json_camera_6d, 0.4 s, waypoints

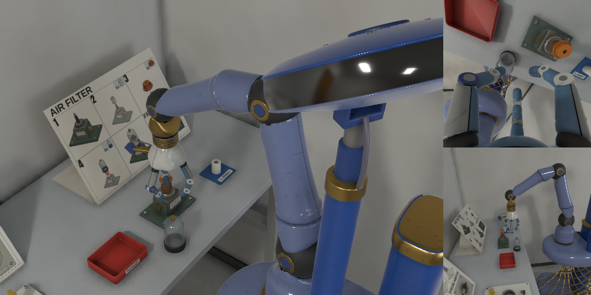R -129 104 1427, 0 79 61, 67 -45 58, 46, tips 0 -31 146, 27 16 146, -27 16 146. Base. Camera 1138, 0 -78 -63
{"arm": {"position": [-0.129, 0.104, 1.427], "rotation": [-0.738, -0.413, 0.534, 0.675, -0.454, 0.582], "gripper": 0.046, "thumb": [0.000, -0.031, 0.146], "index": [0.027, 0.016, 0.146], "middle": [-0.027, 0.016, 0.146]}, "base": [0.000, 0.000, 0.000]}

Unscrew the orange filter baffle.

{"arm": {"position": [-0.144, 0.056, 1.488], "rotation": [0.071, -0.613, 0.787, 0.997, 0.042, -0.057], "gripper": 0.036, "thumb": [0.000, -0.027, 0.145], "index": [0.022, 0.013, 0.145], "middle": [-0.021, 0.012, 0.145]}, "base": [0.000, 0.000, 0.000]}
